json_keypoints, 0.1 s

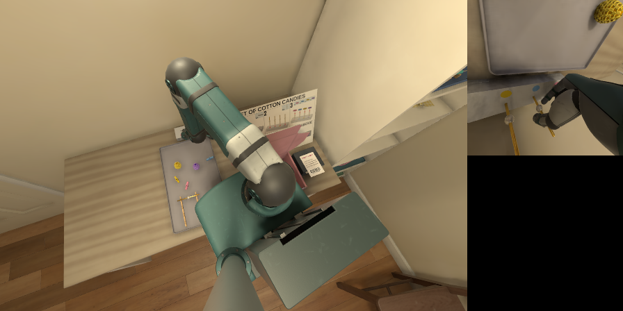R 610 68 67, 84 -40 -37, 8 76 -64, 14, tips 15 26 124, 15 67 126, 6 44 73. Base. Head -30 66. Camera -8 144 943, 36 -20 -91, -49 -87 0
{"arm": {"points": [509.2, 116.6, 111.5, 608.2, 55.3, 77.9, 611.0, 81.4, 55.9], "thumb": [15.0, 26.4, 124.2], "index": [15.2, 67.4, 125.8], "middle": [5.9, 44.0, 72.7]}, "base": [0.0, 0.0, 0.000], "head": [-0.515, 1.148]}

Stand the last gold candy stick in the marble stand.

{"arm": {"points": [493.2, 118.0, 115.0, 592.3, 57.7, 80.1, 594.6, 83.5, 58.3], "thumb": [14.9, 26.6, 124.2], "index": [15.1, 67.1, 125.7], "middle": [6.0, 44.0, 74.4]}}
